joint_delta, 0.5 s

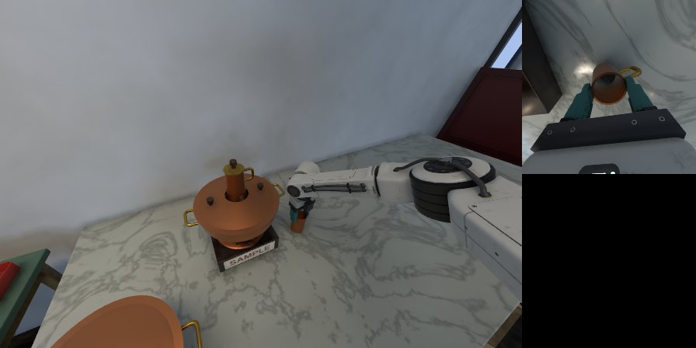R joints 43 83 -119 74 88 -61 -155, 923 -165 82, 2 -5 -100, 16 -99 5, 60. Torso joints 455. Base. Camera 523 164 664, 75 -29 -59, -35 -93 0

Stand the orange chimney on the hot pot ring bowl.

R519505515526517489495490 T499
